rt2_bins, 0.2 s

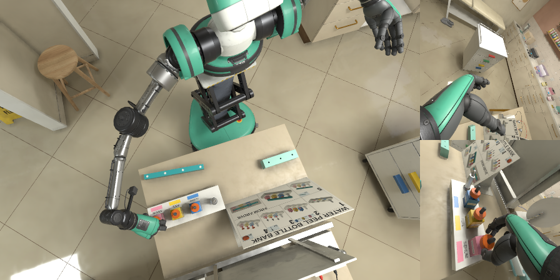R 503 -579 123, 0 0 -100, 75 67 0, 36, tips 15 21 124, 24 72 125, 7 72 125, -10 40 66, -22 39 59. L 385 316 544, 86 -39 -34, -22 -87 44, 96, tips 15 12 123, 21 -106 124, 4 -106 125, -13 -107 122, -28 -104 102. Base. Camera 543 -348 1110, -24 12 -96, 45 89 0

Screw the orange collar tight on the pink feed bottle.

0 128 128 127 128 128 80 216 128 129 128 128 128 128 128 127 128 128 128 128 128 128 128 128 128 128 128 128 128 0 128 128 128 128 128 128 128 128 128 128 128 128 128 128 128 128 128 128
